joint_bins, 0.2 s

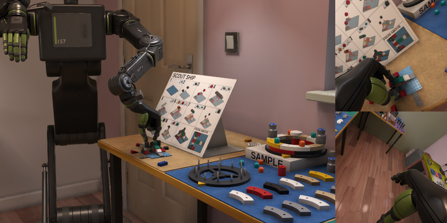R joints 76 44 -58 117 -125 98 -120, 493 -166 352, 0 0 -100, 100 0 0, 96, tips 15 -12 123, 21 106 124, 4 106 125, -13 107 122, -28 104 102. L joints 70 18 -97 53 62 -100 149, 537 252 63, 0 0 -100, 32 -95 0, 10, tips 15 -29 124, 15 -65 125, 6 -43 74, -10 -41 65, -22 -39 59. Torso joints 474. Base. Camera 1998 -6 416, -96 21 -17, 22 98 -1

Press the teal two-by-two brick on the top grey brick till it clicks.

128 128 128 128 128 128 128 255 128 128 128 128 128 128 128 128 128 128 128 128 128 128 128 127 127 128 126 127 129 127 27 128 128 128 128 128 128 128 128 128 128 128 128 128 128 128 128 128 128 128
